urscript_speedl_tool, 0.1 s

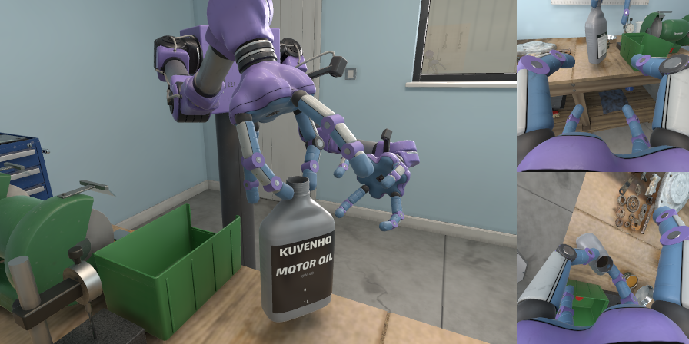R 52 168 451, 28 90 -32, -76 1 -65, 27, tips 0 -23 179, 115 0 177, 0 24 178, -116 0 177. L 234 303 703, -63 16 -76, -61 -70 37, 135, tips 0 78 179, 77 0 179, 0 -77 179, -78 0 179. Camera 421, -1 31 95, 100 3 0

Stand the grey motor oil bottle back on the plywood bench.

speedl(in_tool([0.027, 0.117, 0.034, -0.19, 0.02, 0.32]), a=5) # right
rq_move(240) # right
set_thumb([0.000, 0.000, 0.000]) # right
set_index([0.000, 0.000, 0.000]) # right
set_middle([0.000, 0.000, 0.000]) # right
set_ring([0.000, 0.000, 0.000]) # right
speedl(in_tool([0.000, 0.000, 0.000, 0.00, 0.00, 0.00]), a=5) # left
rq_move(78) # left
set_thumb([0.000, 0.000, 0.000]) # left
set_index([0.000, 0.000, 0.000]) # left
set_middle([0.000, 0.000, 0.000]) # left
set_ring([0.000, 0.000, 0.000]) # left
